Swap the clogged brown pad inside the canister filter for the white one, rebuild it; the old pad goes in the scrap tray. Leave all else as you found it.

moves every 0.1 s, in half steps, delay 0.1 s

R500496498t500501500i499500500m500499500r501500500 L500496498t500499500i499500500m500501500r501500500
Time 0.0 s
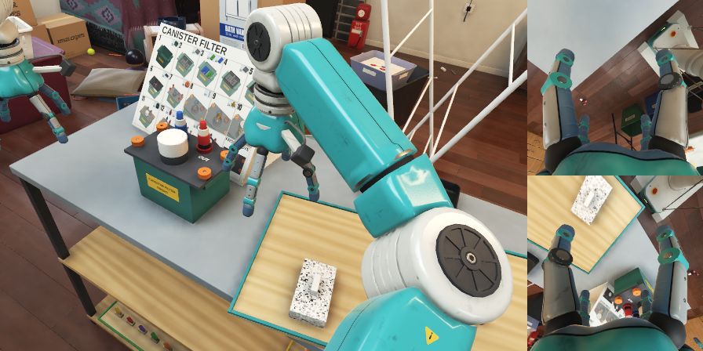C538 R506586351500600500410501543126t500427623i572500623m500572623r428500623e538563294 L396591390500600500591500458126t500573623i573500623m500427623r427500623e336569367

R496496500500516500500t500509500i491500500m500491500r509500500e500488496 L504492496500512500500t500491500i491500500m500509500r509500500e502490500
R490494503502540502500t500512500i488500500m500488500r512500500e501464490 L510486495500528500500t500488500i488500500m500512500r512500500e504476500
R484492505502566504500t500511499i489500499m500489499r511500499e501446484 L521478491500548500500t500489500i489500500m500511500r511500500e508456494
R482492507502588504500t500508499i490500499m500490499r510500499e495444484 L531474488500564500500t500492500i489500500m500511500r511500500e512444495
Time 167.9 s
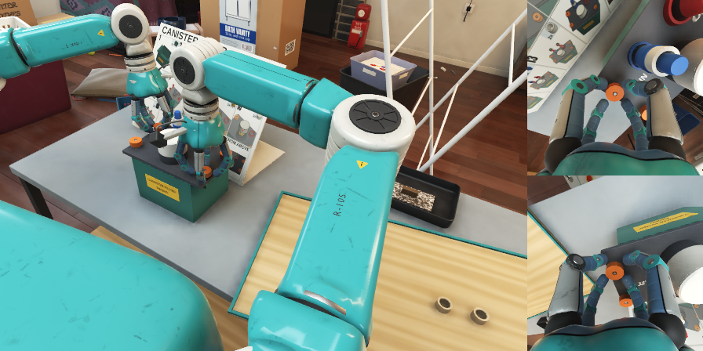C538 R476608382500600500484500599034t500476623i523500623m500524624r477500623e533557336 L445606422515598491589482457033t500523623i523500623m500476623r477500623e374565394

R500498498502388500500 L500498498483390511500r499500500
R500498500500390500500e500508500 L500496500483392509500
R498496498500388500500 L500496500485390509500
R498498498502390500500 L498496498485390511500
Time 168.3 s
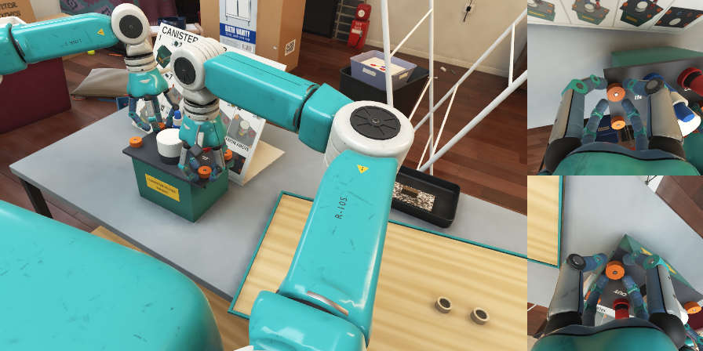C538 R476607382499600500415500553034t500476623i524500623m500524624r477500623e533560337 L445606422515598491592490539033t500523623i523500623m500476623r477500623e374563394

R500500498502388500500 L500498496483390511500
R500496500502388498500e498504502 L500498498483390509500
R498496498502388498500 L498496500485390509500
R498496498500390500500 L498496498485392511500
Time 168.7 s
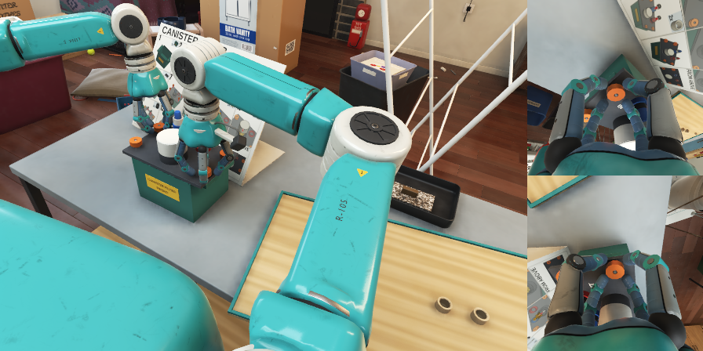C538 R476608382500600500404500472034t500476623i524500623m500524624r477500623e533562337 L445606422515598491532504595033t500523623i523500623m500476623r476500623e373561394

R500498498500390500500 L500496498483392511500
R500498498502390500500e502504500 L500498498483390509500
R500498498502396500500 L498498498485398509500
R500496498500436500500 L498496498492438506500
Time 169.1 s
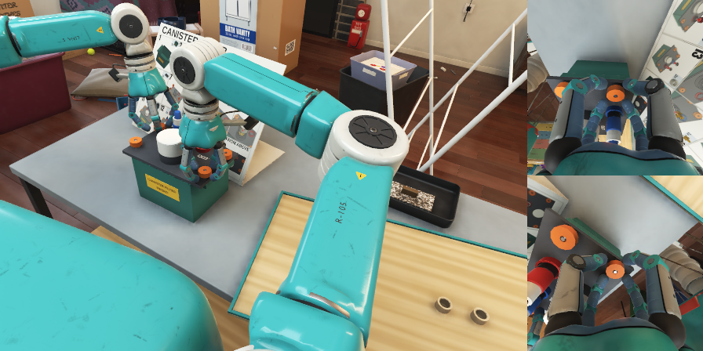C538 R476608382499600500457500410034t500476623i524500623m500524624r477500623e533563337 L445606422515598491452515586033t500523623i523500623m500476623r476500623e373560394

R500496498500478500500 L500494498498478502500
L500498498
hold
R500498498500502500500t500505500i496500500m500495500r505500500 L500498498500502500500t500496500i496500500m500504500r504500500
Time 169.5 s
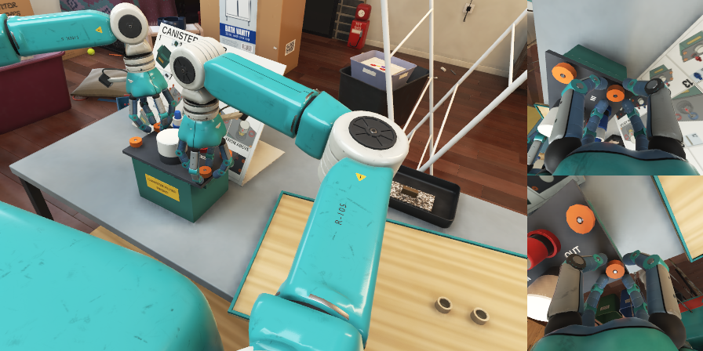C538 R476608382499600500475500403034t500476623i524500623m500524624r477500623e533564337 L445606422515598491437516576033t500523623i523500623m500476623r476500623e373559394

R500498498500512500500t500506500i495500500m500494500r506500500 L500502498500512500500i495500500m500505500r505500500
R500496500500522500500t500506500i495500500m500494500r506500500 L502504498502522498500t500495500i495500500m500505500r505500500
R500496500500534500500t500502499i498500499m500497499r503500499 L502502498506534496500t500499499i498500499m500502499r502500499
R500496498500548500500t500505498i493500498m500492497r508500497 L500500498508548494500t500496498i493500497m500507497r507500497
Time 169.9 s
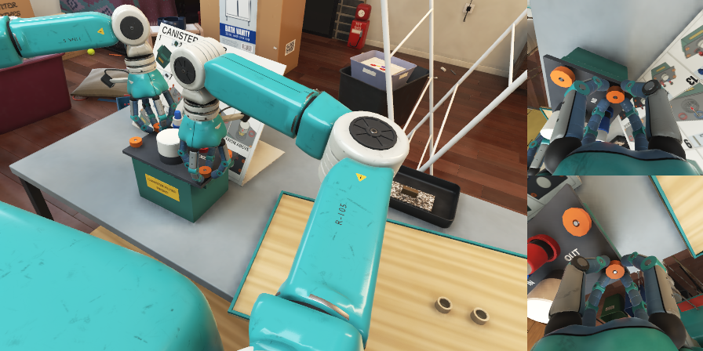C538 R476608382499600500464499407024t500482624i519500623m500519624r482500624e533563337 L445607422515598491446516583025t500519623i519500623m500481623r481500623e374560394

R500496498500572500500t500502499i497500500m500497499r502500499e502492498 L500498498510572493500t500493497i489500495m500512495r511500495
R500496498500594500500t500503499i497500499m500495498r505500498 L500496498515594491500t500494498i491500496m500509496r509500496e500500500
R500496498498606500500t500506497i492500496m500490496r509500496 L500496498515604491500i492500497m500508497
R498498498498608500500t500510496i487500494m500485493r515500493 L500496498517604491500i493500497r508500497
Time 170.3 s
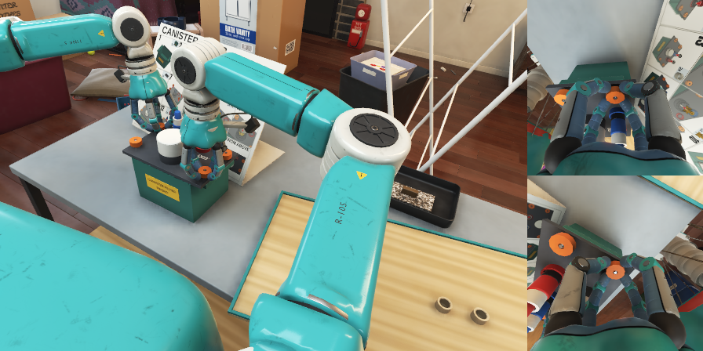C538 R477607382499600500417500444022t500482623i518500623m500518623r482500623e533561337 L445607422515598491503509600021t500517622i517500622m500483622r482500622e374561394

R498496498500608500500t500508496i490500495m500488494r512500494 L498496498517606489500
R498496498500608498500t500506498i493500497m500491496r509500496 L498496498515608489500
R500496498498606500500 L500496498515606491500
R498496498500608500500e500490498 L500496498517606489500
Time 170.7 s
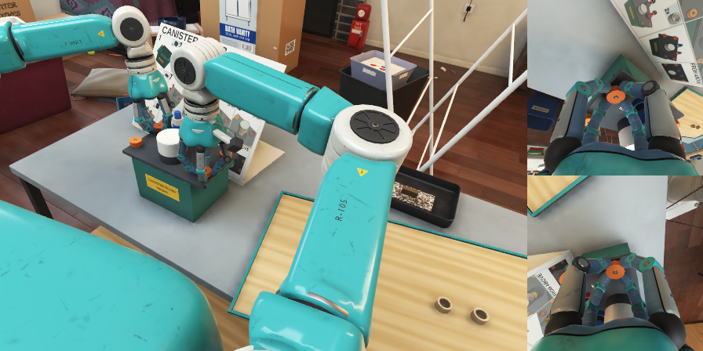C538 R477608382500600500402500522021t500483623i518500623m500517623r483500623e533561337 L445607422515598490574495567021t500518622i517500622m500483622r482500623e374563394

R498496498500608500500t500506497 L500496498517606489500
R498496498500608500500 L498496498517608489500
R498496498500608502500e500488498 L500496498515606489500
R498496498500608500500 L500496498515606489500m500506498
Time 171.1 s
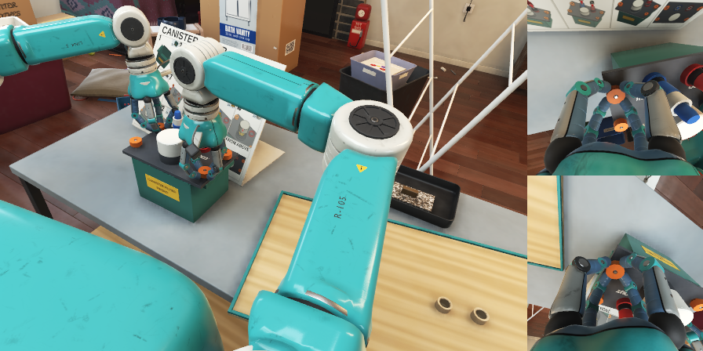C538 R477608382500600500450500586021t500483623i518500623m500517623r483500623e533558336 L445607422515599491598485491021t500518623i517500622m500484622r482500623e374565395

R498496498498606500500t500507497i492500496 L500498498517606489500
R498496498500608502500 L500498498517608489500
R498496498500608500500e500486496 L500498498515608489500
R498496498500608500500i491500496m500490495r511500495 L498498498515606489500t500493497i492501497r508501496
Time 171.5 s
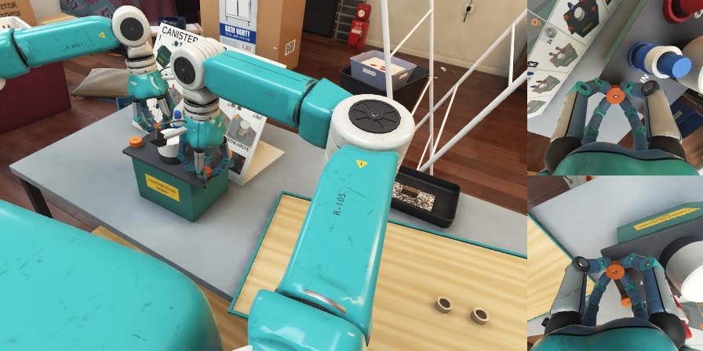C538 R477608382499600500529500596021t500483623i517500622m500517623r483500623e533556336 L445607422515599491559484421021t500518623i517500622m500484622r483500622e375567395

R498494500500606500500t500506497i493500497m500491496r509500496 L498498498517606489500i491501496m500507498r510501496
R500494500500606500500i492499497m500490496r510499496 L500498498517606491500t500491496i488501495m500509497r510501496
R500496500500608500500t500508497i491499496m500489495r511499495e498482496 L500498498515606491500i488501494m500510496r511501496
R498498498500486500500t500509496i489499495m500487494r513499494 L498498498498486500500i487501494r511501496
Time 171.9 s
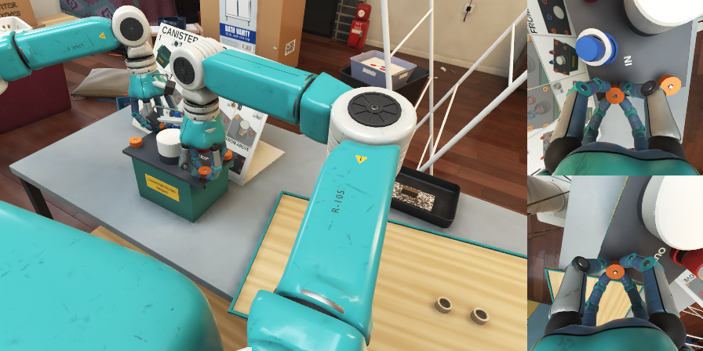C538 R477608382500600500589500545021t500482623i518500623m500517623r483500623e532553335 L445607422514599491483494402021t500517623i518500623m500483622r483500622e375568395

R498498498i490499495m500488494r513499494 Li487501494m500511495r511501495
Rr513499494 Li488501494r511501495
Rr513499494 Li487501494r511501495
hold
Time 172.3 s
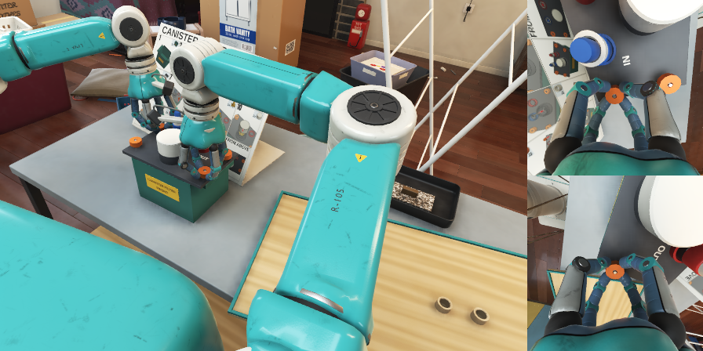C538 R477608382500600500581500559020t500483623i517500622m500517623r483500623e532554336 L445607422515599492499492400021t500517622i518500623m500482623r483500622e374568395

R498498498500502500500i490499495r514499493
R498498498500514500500i490499495m499488494r514499493
R500498498500528500500i490499495m499488494r513499493
R500496498500548500500t500508496i492499496m499490495r511499495
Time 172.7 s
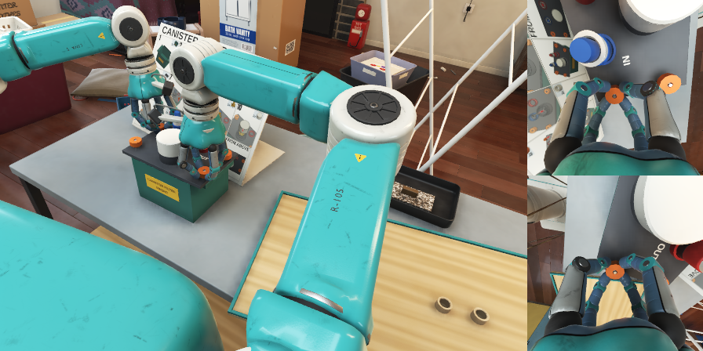C538 R476608382500600500587500550020t500483623i517500622m500516623r484500623e532554336 L445607422515599492499492400021t500517622i518500623m500482623r483500622e374568395

R500496498500566500500t500507497i493499497m499492496r510499496
R500498498500572500500t500508496i491499496m499491496r511499495
R500498500500572500500t500509496i490499496m499489495r512499495
R500496500500556500500i489499495m499488495r512499494
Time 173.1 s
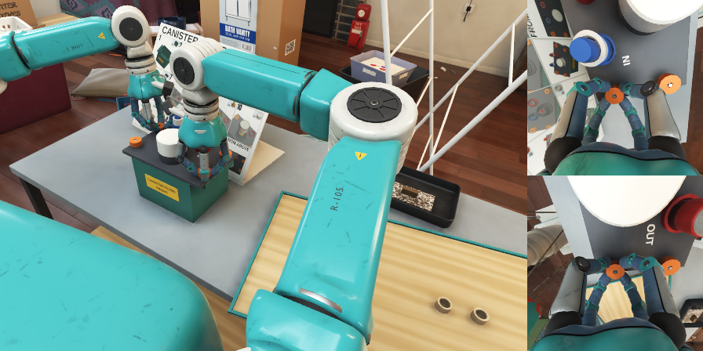C538 R476608382500600500600500501019t500483623i517500622m500516623r484500623e532553335 L445607422515599492499492400021t500517622i518500623m500482623r483500622e374568395

R500498498500472500500i489499495m499488495r512499494
Ri489499495m499489495r512499494 Li486501493m501511495r510501496
Ri489499495m499489495r512499495
Ri489498495m499489495r512498495
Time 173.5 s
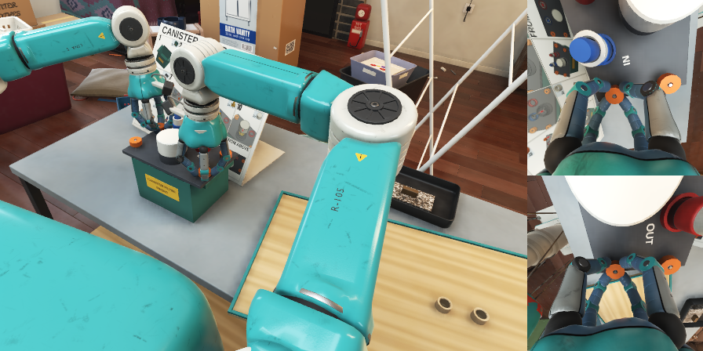C538 R477608382500600500599500513019t500483623i517500622m500516623r484500623e532554336 L445607422515599492499492400021t500517622i518500623m500482623r483500622e374568395

Ri489498495r512498494 Li486501493m501511495r510501496
R498498498t500505498i494499498m500494498r506499498 Lt500496498i493500497m501506498r505500498
Rt500499500i499500500m500499500r500500499 Lt500499500i500500501m500501500r501500500
Rt500498500i501500500m500501500r498500500 Lt500501500i501500500m500499500r499500500
Rt500497500i503500500m500503500r497500500 Lt500503500i502500500m500497500r497500500
Rt500497500i504500500m500504500r497500500 Lt500504500i503500499m500496500r496500500
Rt500496500i505500500m500506500r495500500
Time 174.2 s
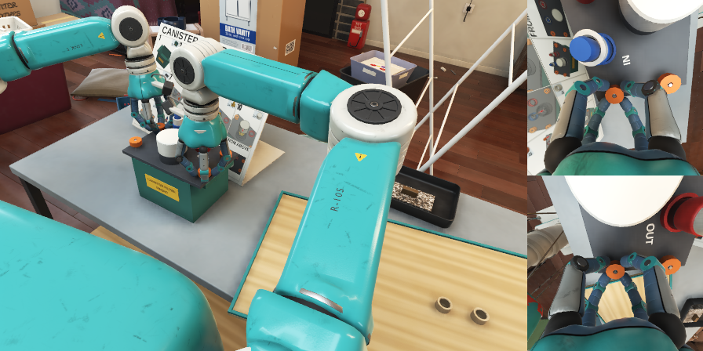C538 R476608382500600499599500513026t500480623i520500623m500519623r481500623e532554336 L445607422515598491499491400027t500520623i520500623m500480623r481500622e374568395

Ri503500500 Lt500502500i503500500
Rt500498500m500503500r496500500 Lm500498500
Lm500499500
Rt500499500
R500490498 L498488498
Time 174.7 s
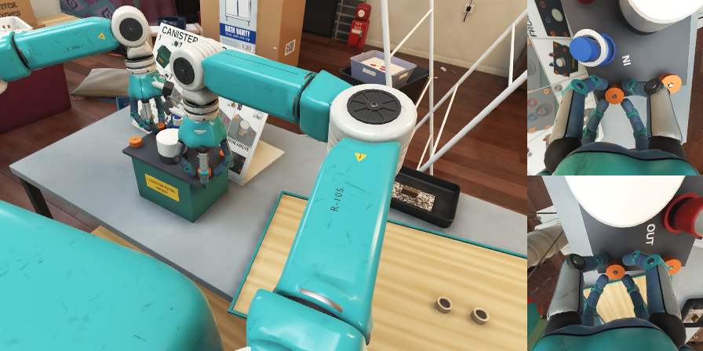C538 R476608382500600499599500513033t500477623i523500623m500524623r476500623e532554336 L445607422515598491499491400031t500522623i523500623m500478623r479500623e374568395

R500480498 L496474500
R500464498i501500501 L490456499t500501500r499500500
R500450496 L482442497502500502500m500499500r498500500
R505442484 L465438486502500504500
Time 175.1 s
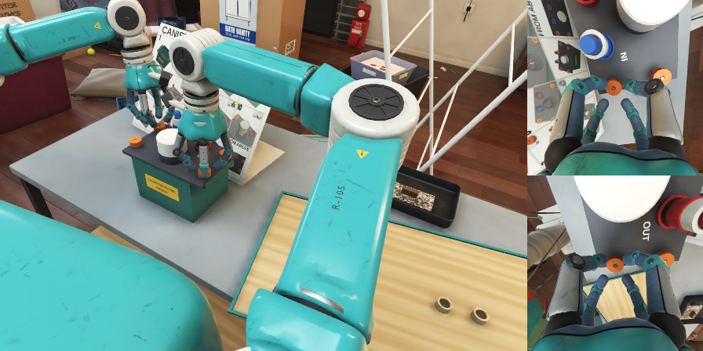C538 R477601382500600500599500513034t500476623i524500623m500524623r476500623e532550335 L443599422515599492499492400032t500523623i523500623m500477623r478500623e373563394

R514444465e521464477 L442446469504500506500
R519446449 L428452458506500508500
R521452441 L424456454505500510500e431466484
R523456441 L424460456505500512500e433458478
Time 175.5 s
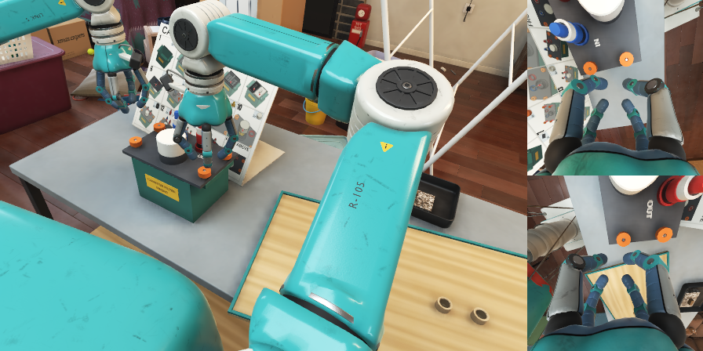C538 R480590372500600500599500513034t500476623i524500624m500524623r476500623e539543329 L429588414509600496500496400033t500523623i523500623m500477623r477500623e360557392

R525458441500500500500 L422460456505500512500e432450470
R521460447 L430464458503500510500e440454469
R516468457 L448470467504500506500
R512478471 L465480480502500504500
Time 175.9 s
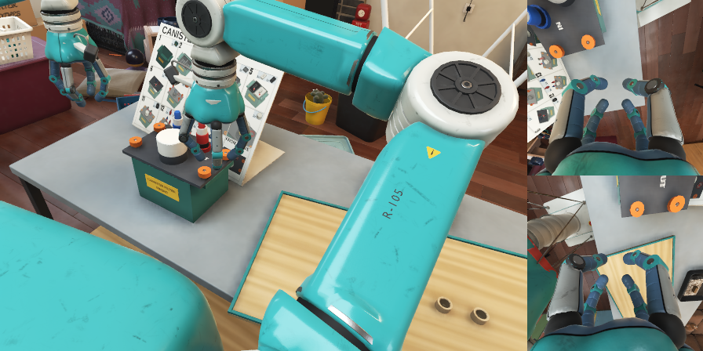C538 R485582361500600500599500513034t500476623i524500624m500524623r476500623e546539322 L414581406502600500500500400033t500523623i523500623m500477623r477500623e347548386

R507488484 L481486489
R503492490 L490490493500500502500
L494494496
hold
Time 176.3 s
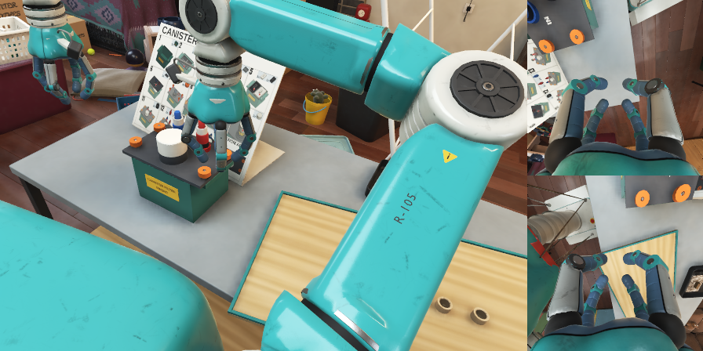C538 R486581359500600500599500513034t500476623i524500624m500524623r476500623e547538320 L411580404500600500500500400033t500523623i523500623m500477623r477500623e345547385

R498496500
hold
hold
R500496498
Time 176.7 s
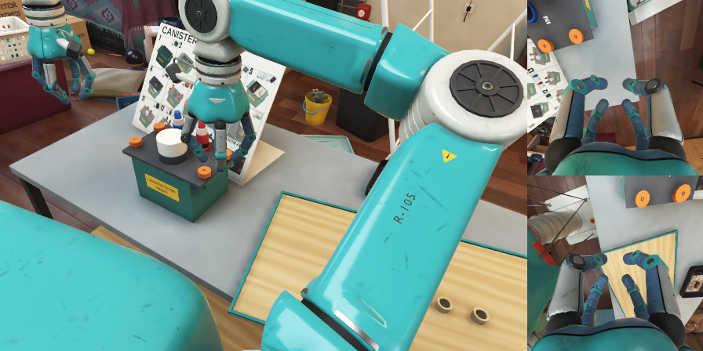C538 R486581359500600500599500513034t500476623i524500624m500524623r476500623e547538320 L411580404500600500500500400033t500523623i523500623m500477623r477500623e345547385

hold
hold
hold
hold
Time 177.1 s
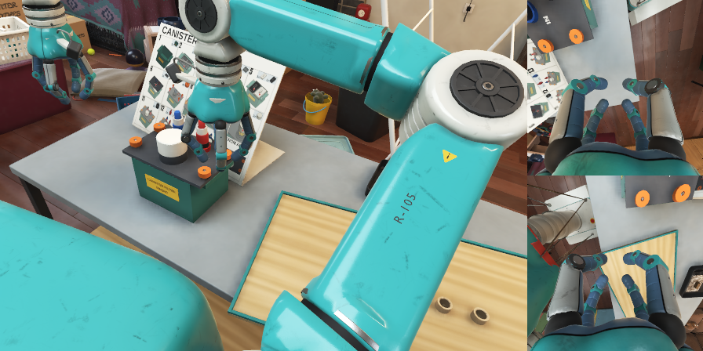C538 R486581359500600500599500513034t500476623i524500624m500524623r476500623e547538320 L411580404500600500500500400033t500523623i523500623m500477623r477500623e345547385

hold
hold
hold
hold
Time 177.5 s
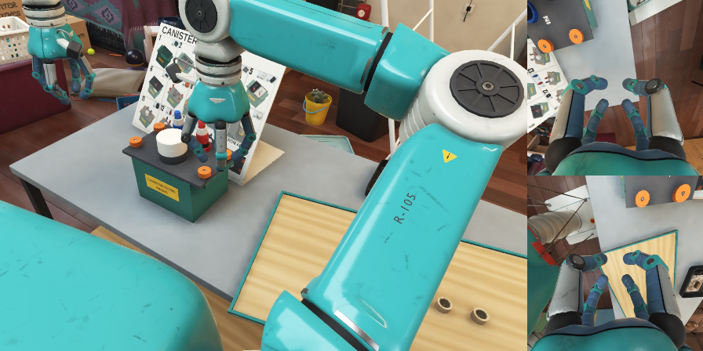C538 R486581359500600500599500513034t500476623i524500624m500524623r476500623e547538320 L411580404500600500500500400033t500523623i523500623m500477623r477500623e345547385

done
